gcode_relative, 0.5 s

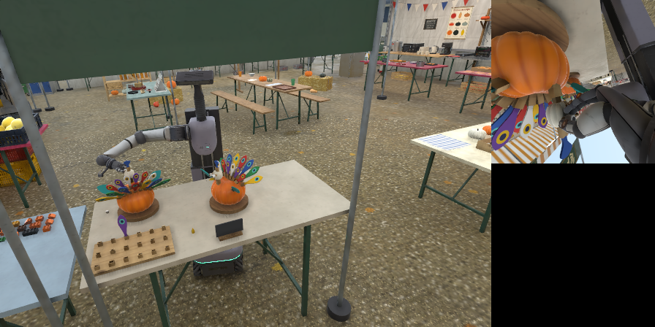R 319 -452 216, 85 50 14, -37 78 -50, 13, tips 12 23 104, 19 46 104, 5 52 105, -9 36 47. Base. Camera 1842 119 936, -90 7 -43, 10 99 -5

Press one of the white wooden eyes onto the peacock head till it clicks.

G91 G1 X-17.2 Y-7.7 Z7.6 A0.0 B0.0 C0.0 S27.8
M100 (thumb) 0.5 0.1 0.1
M100 (index) 0.8 10.8 0.9
M100 (middle) 0.0 2.7 -0.1
M100 (ring) 0.0 -1.7 6.0
